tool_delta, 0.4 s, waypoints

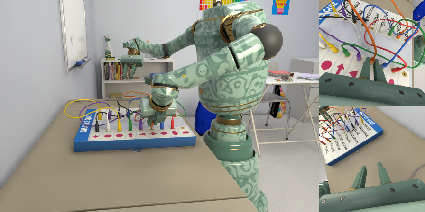R -159 209 1355, -17 71 -68, -97 1 25, 30. L -22 292 871, -19 72 67, 96 0 28, 11. Base. Camera 359, 0 26 97, 100 -1 0

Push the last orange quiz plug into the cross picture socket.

R500500500500500500500 L495501505500499500490 B500500500
